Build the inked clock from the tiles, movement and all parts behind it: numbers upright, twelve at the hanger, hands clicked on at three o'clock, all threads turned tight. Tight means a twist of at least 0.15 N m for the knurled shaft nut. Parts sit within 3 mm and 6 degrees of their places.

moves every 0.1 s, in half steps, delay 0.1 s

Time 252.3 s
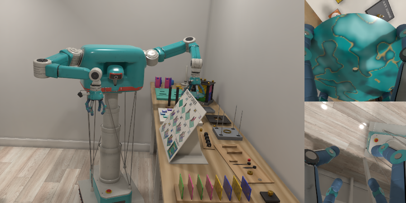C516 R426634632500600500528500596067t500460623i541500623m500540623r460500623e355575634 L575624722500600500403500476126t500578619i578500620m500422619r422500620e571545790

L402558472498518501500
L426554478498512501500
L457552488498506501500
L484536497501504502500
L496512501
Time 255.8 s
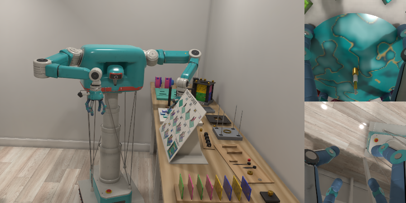C516 R426634632500600500528500596067t500460623i541500623m500540623r460500623e355575634 L557656716500600500401500488126t500579618i578500620m500422619r422500620e580566773

hold
L499502503t500493503i478500507m500515505r521500507
Lt500499500i500500501m500500501r500500501
Lt500502499i501500499m500499499r499500499
Lt500503498i502500498m500498498r498500498
Lt500504498i502500498m500498498r497500498
Lt500508494i507500495m500492495r493500495
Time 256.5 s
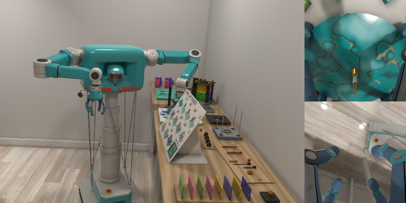C516 R426634632500600500528500596067t500460623i541500623m500540623r460500623e355575634 L556656716500600500401500488126t500582616i582500617m500419617r419500618e580566773

Lt500507496i508500495m500490494r493500495
Li505500496m500494496r495500496
Lt500501500i502500498m500498499
hold
L500484500
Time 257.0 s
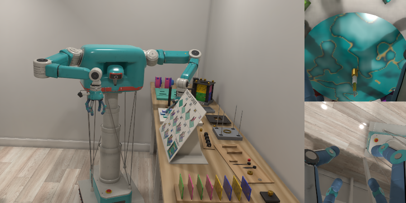C516 R426634632500600500528500596067t500460623i541500623m500540623r460500623e355575634 L556656716500600500401500488126t500588613i588500613m500412613r412500613e580566773

L500460500
L512434504499494498500
L532412512500486500500
L557408522500476500500
L576416527500466500500
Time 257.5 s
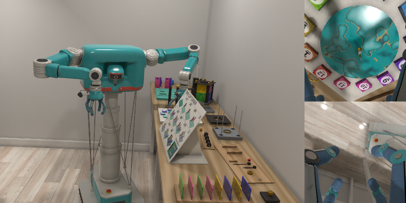C516 R426634632500600500528500596067t500460623i541500623m500540623r460500623e355575634 L561641717500600500402500481126t500588613i588500613m500412613r412500613e578558778

L588424531500460500500
L593426532500458500500
L593428532500458500500
L593428532500458500500
L593428534502458499500
